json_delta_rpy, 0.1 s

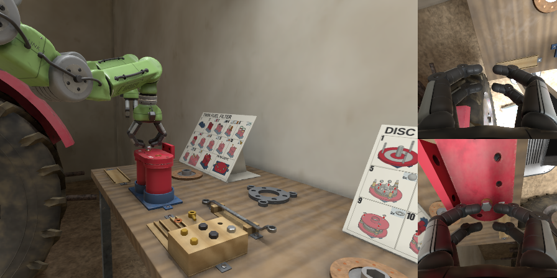R 479 99 959, 1 13 -99, -99 13 0, 18, tips 19 -17 130, 18 17 131, -18 16 130, -18 -17 130. L 529 458 1032, 0 0 -100, -24 -97 0, 15, tips 19 15 131, 18 -16 131, -18 -15 131, -18 16 131. Base. Camera 195 -734 1109, 54 83 -14, 84 -54 2

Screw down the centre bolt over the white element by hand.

{"right": {"position": {"x": -3.9, "y": -1.1, "z": 0.1}, "rotation": {"roll": 0.2, "pitch": 0.1, "yaw": 13.0}}}
